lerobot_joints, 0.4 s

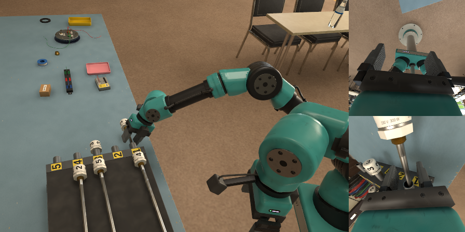R joints 1 54 68 -4 31 -118, 842 -267 76, 44 26 -86, -78 -36 -51, 43. L joints -27 12 99 -18 79 32, 500 176 409, 0 0 -100, 0 -100 0, 94. Camera 688 477 896, 0 -75 -67, -99 -10 11
{"right_j1.pos": 1.0, "right_j2.pos": 54.0, "right_j3.pos": 68.4, "right_j4.pos": -4.3, "right_j5.pos": 31.1, "right_j6.pos": -118.0, "right_grip.pos": 46, "left_j1.pos": -27.2, "left_j2.pos": 12.1, "left_j3.pos": 99.4, "left_j4.pos": -18.1, "left_j5.pos": 78.6, "left_j6.pos": 32.4, "left_grip.pos": 100}

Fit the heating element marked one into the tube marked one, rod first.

{"right_j1.pos": 1.6, "right_j2.pos": 55.5, "right_j3.pos": 65.8, "right_j4.pos": -11.1, "right_j5.pos": 33.0, "right_j6.pos": -112.3, "right_grip.pos": 61, "left_j1.pos": -27.2, "left_j2.pos": 12.1, "left_j3.pos": 99.4, "left_j4.pos": -18.1, "left_j5.pos": 78.6, "left_j6.pos": 32.4, "left_grip.pos": 100}
